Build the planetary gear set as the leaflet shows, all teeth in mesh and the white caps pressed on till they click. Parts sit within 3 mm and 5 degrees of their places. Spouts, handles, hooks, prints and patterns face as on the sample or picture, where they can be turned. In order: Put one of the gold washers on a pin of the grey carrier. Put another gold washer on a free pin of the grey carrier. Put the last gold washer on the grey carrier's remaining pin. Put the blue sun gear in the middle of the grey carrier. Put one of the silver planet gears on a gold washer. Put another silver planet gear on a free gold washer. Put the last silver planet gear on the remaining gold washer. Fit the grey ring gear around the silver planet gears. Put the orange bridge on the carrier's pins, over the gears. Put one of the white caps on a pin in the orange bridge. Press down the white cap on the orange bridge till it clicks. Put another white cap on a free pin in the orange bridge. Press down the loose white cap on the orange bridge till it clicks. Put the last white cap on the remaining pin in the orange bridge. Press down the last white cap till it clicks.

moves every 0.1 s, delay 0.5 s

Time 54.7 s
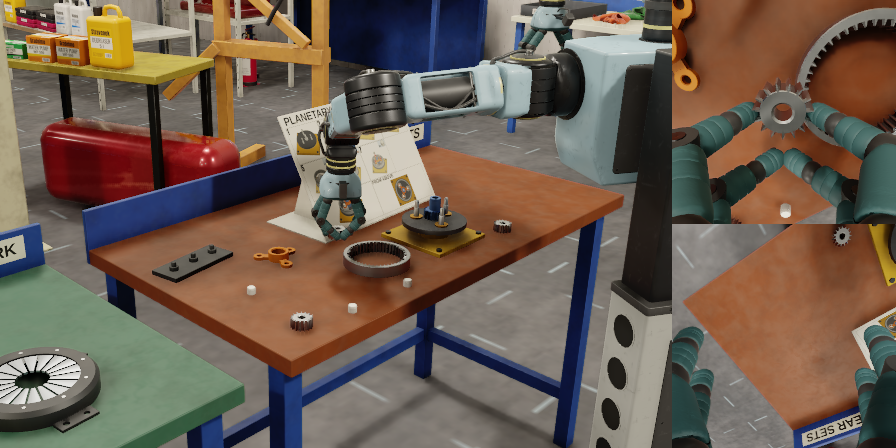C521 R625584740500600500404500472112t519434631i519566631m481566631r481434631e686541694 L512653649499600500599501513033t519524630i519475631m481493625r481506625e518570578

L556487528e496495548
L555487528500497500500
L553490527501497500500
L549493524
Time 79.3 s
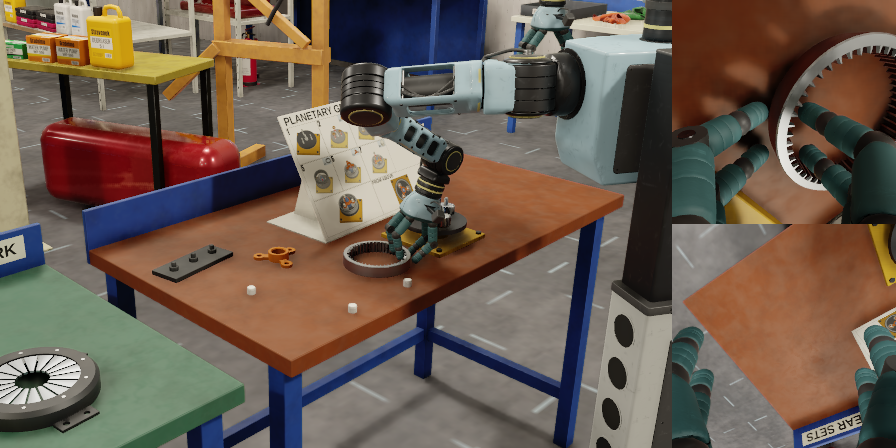C521 R625584740500600500404500472112t519434631i519566631m481566631r481434631e685541694 L540670657469595491409468474018t518516631i519482631m481482631r481519631e516575613

Lt500482493i500521490m500521490r500480490
Lt500476488i500532481m500532481r500469481
Lt500475486i500534478m500534478r500468479
L501499500500499501500t500476487i500534479m500533479
Li500533480m500532480
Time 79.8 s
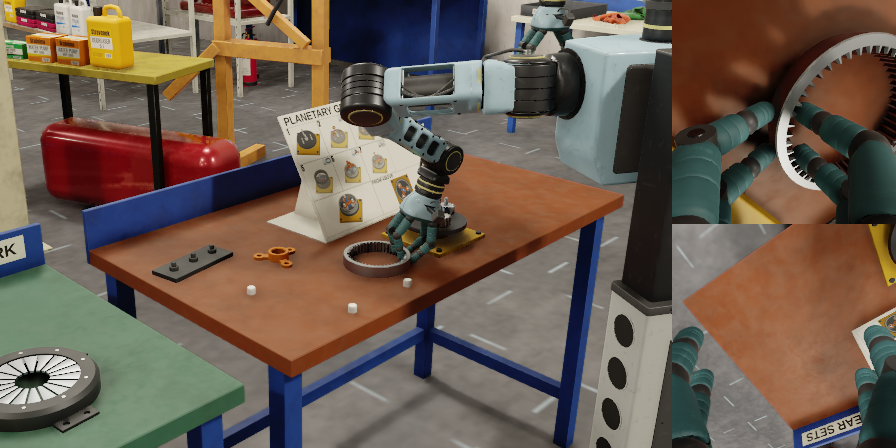C521 R625584740500600500404500472112t519434631i519566631m481566631r481434631e686541694 L540670657469595491409468474012t518514631i519486631m481486631r481514632e516575613

Lt501476487
hold
hold
L502488499
L503477499500501501500
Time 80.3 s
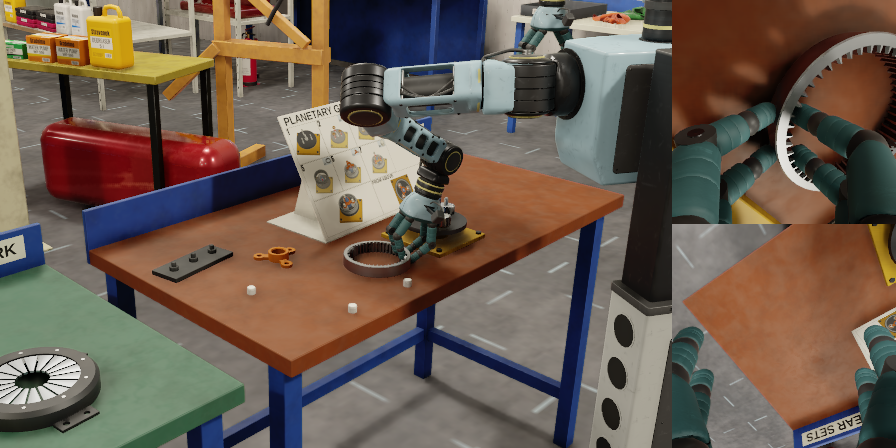C521 R625584740500600500404500472112t519434631i519566631m481566631r481434631e686541694 L540670657469595491409468474008t518512631i519488630m481488630r481512630e516576613

L509463503501505502500
L518454508501510503500
L528446514500514504500m500530482r500466478e502486515
L536448519500517505500e506485530
L540453524500519506500e510485542
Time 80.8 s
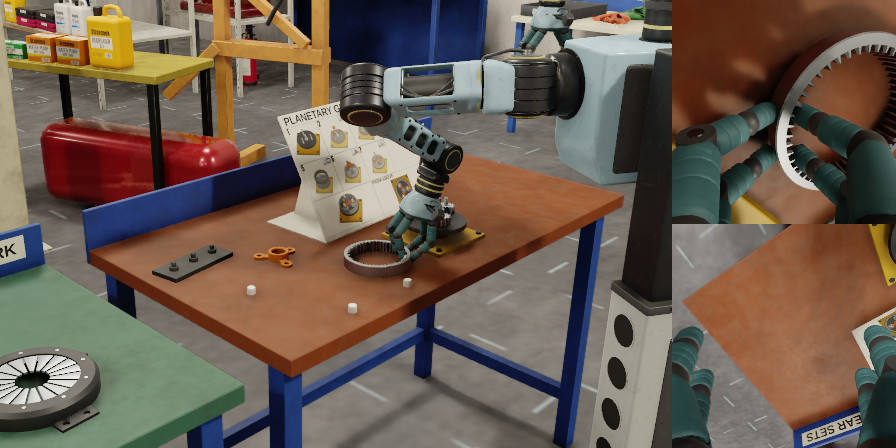C521 R624584740500600500404500472112t519434631i519566631m481566631r481434631e686541694 L540666657469595491409468474009t518512631i519488630m481488630r481513631e516575611

L542461528500520506500i500531481e515488549
L543470533499520506500e522488556
L543480537499519506500e527490558
L541490540500517505500e530495554
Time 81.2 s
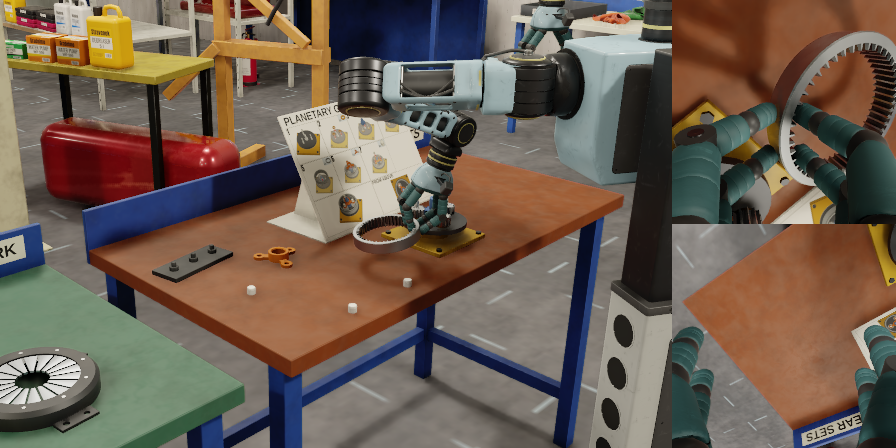C521 R625584740500600500404500472112t519434631i519566631m481566631r481434631e686541694 L548650662467594497407467487009t518513631i519488630m481489630r481514631e516570613

L537498539500514504500e533500548
L527506529500509503500i500531482r500465477e525504534
L517510517e517507522
L507507506e509504510
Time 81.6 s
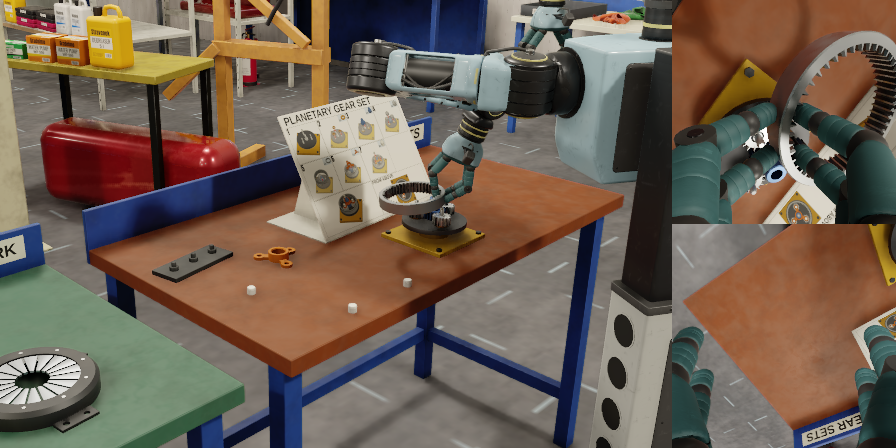C521 R625584740500600500404500472112t519434631i519566631m481566631r481434631e686541694 L565639676462592507409461514009t518513631i519488630m481489630r481514631e522566632

Le505502505
L501499499
hold
L501497500501500502500
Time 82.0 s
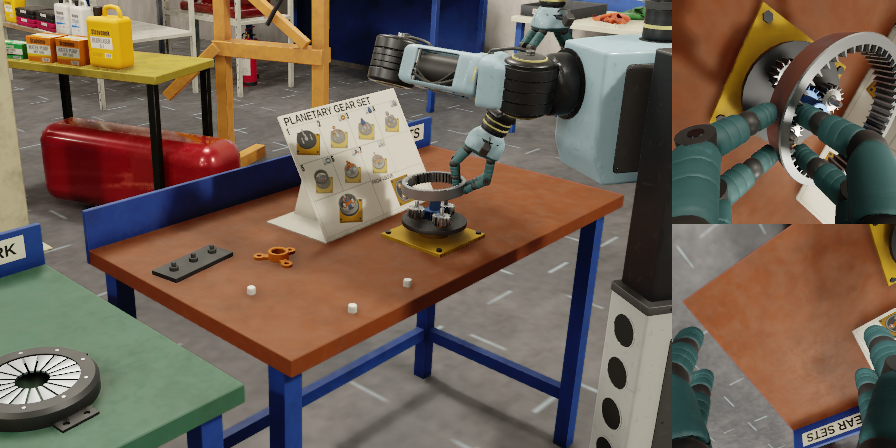C521 R625584740500600500404500472112t519434631i519566631m481566631r481434631e686541694 L574642686461591510412460524009t518513631i519488630m481489630r481514631e532567645

hold
L501498499502501505500
L502500499502501507500
L503502499502501508500
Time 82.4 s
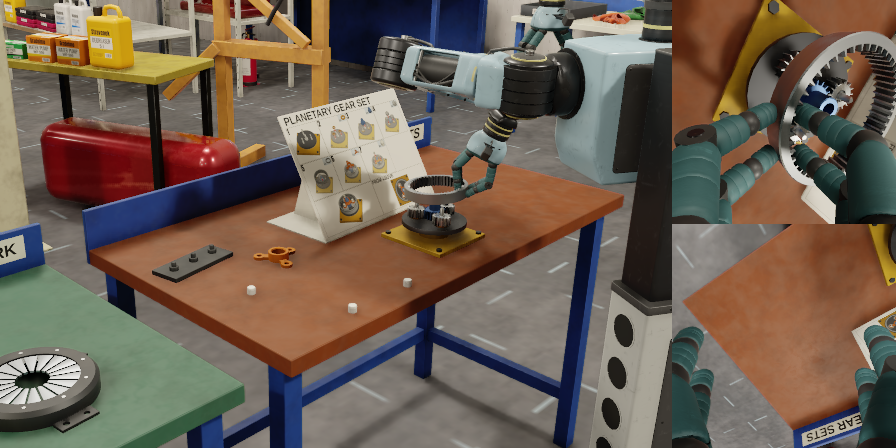C521 R625584740500600500404500472112t519434631i519566631m481566631r481434631e686541694 L574643686461592510411460523009t518513631i519488630m481489630r481514631e532568645

L503505499502501507500
L502508499
L501511499501500503500m500529483r500465476
L501512499
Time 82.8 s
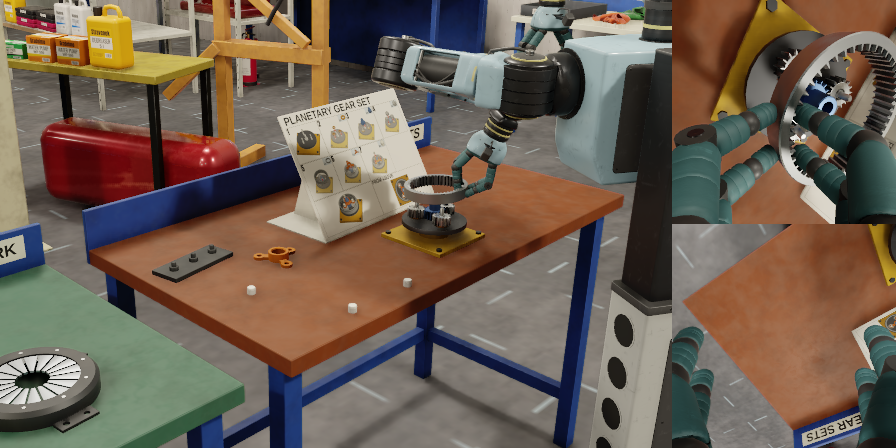C521 R625584740500600500404500472112t519434631i519566631m481566631r481434631e686541694 L574643686458590512413457524009t518513631i519488630m481489630r481514631e533568646

L501513498
L501513498
L502513499
L502513499i499530483
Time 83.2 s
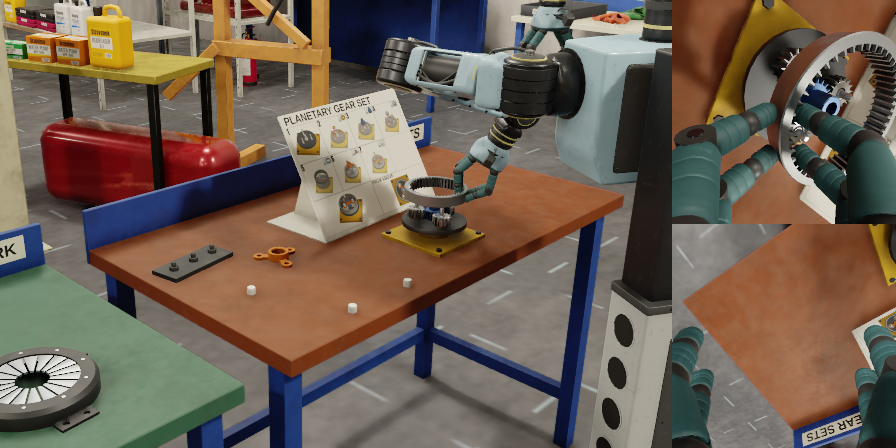C521 R625584740500600500404500472112t519434631i519566631m481566631r481434631e686541694 L574647686454588513415453524009t518513631i519488630m481489630r481514631e535570649

L501512499
L501511498
L501510499
L501505499
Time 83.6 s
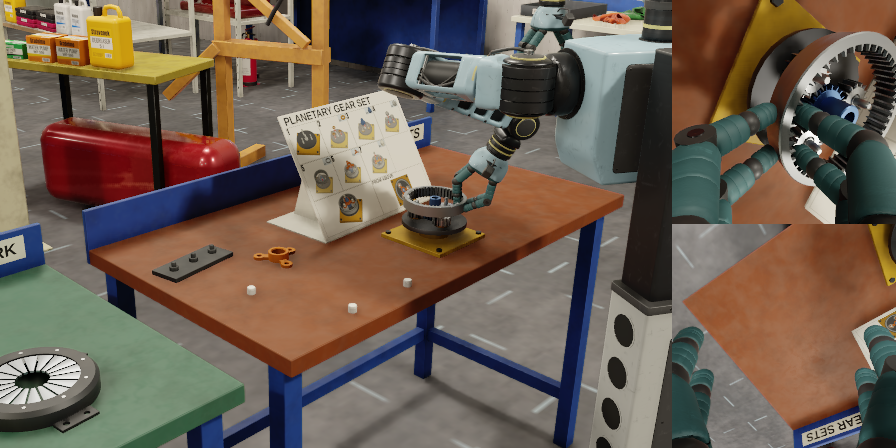C521 R625584740500600500404500472112t519434631i519566631m481566631r481434631e686541694 L574653686454588513415453523009t518513631i519488630m481489630r481514631e536573649

Li499530483r499464475
hold
hold
L501500499500500501500t500486494i500516493m500515493r500480490
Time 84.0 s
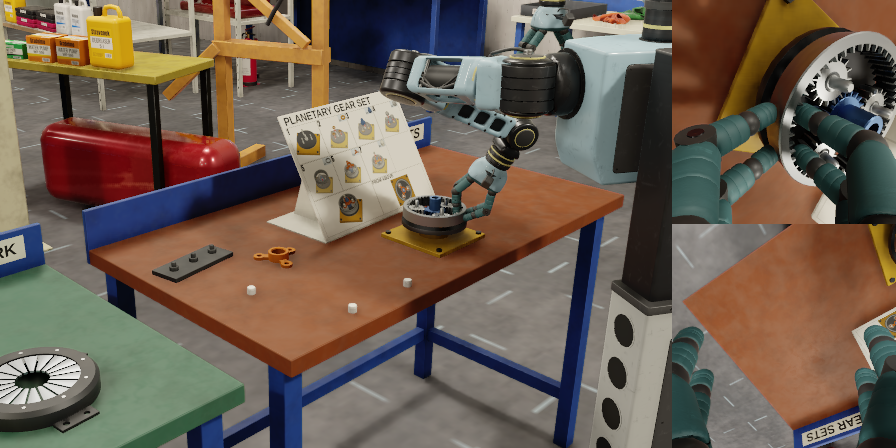C521 R625584740500600500404500472112t519434631i519566631m481566631r481434631e686541694 L574658686454588513415453523009t518513631i519488630m481489630r481514631e537576650

L501498499t500501500i500499500m500499500r500501500
L501492499t500502500i500498500m500498500r500502500e501493502
L501485499t500503500i500496500m500496500r500504500
L501482499t500503500i500497500m500497500
L501483498t500503500
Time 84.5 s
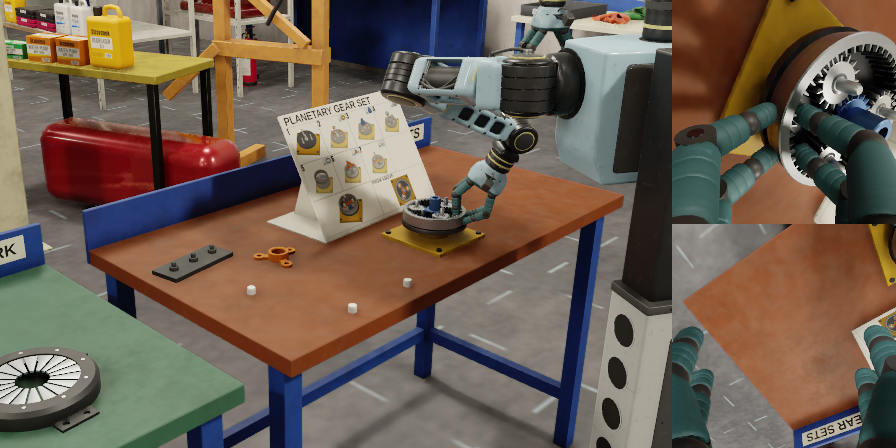C521 R625584740500600500404500472112t519434631i519566631m481566631r481434631e686541694 L574659686454588513415453524009t518513631i519488630m481489630r481514631e537576650

L500489499
Lt501501499
Li500499501m500499501
Lm500498501
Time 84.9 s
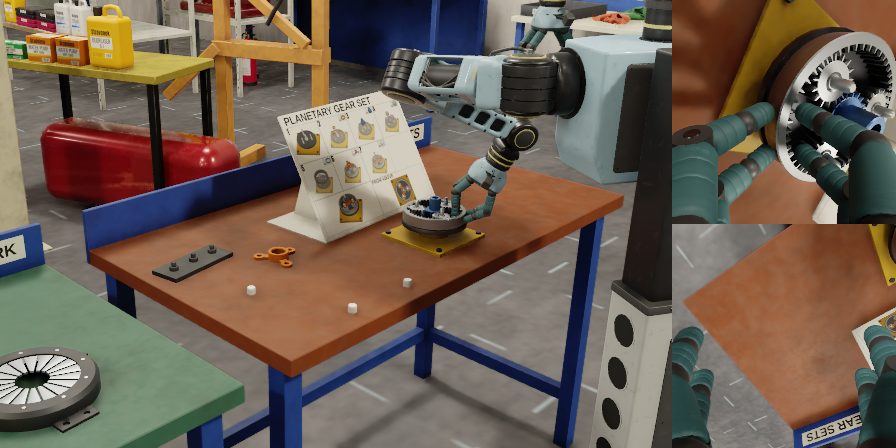C521 R625584740500600500404500472112t519434631i519566631m481566631r481434631e686541694 L574656686454588513415452524016t518516632i519485630m481485630r481517632e537573650

Li500499501
hold
hold
hold
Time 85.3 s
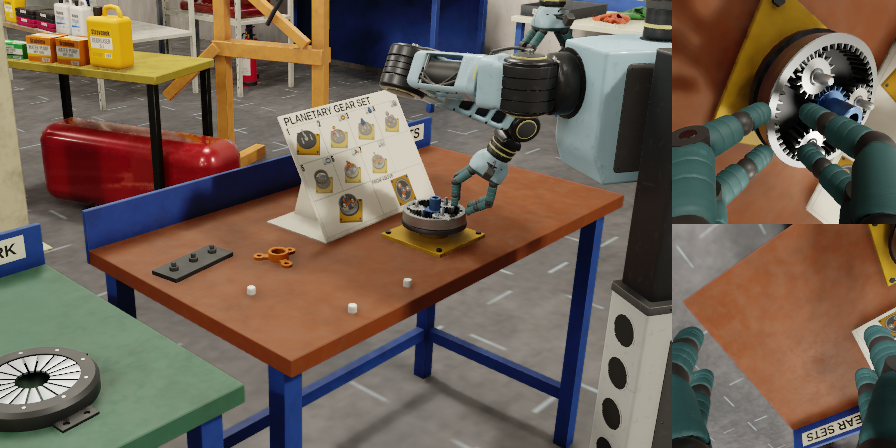C521 R625584740500600500404500472112t519434631i519566631m481566631r481434631e686541694 L574652686454588513415452524020t519519631i519483630m481483630r481519632e537572650

L500500498
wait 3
L501490499t500506500i500494500m500494500r500506499
L498480499500499498500t500518500i500482500m500482500r500518499
L486472495500498497500t500519500i500480500m500480500r500519500
L471471491500498495500
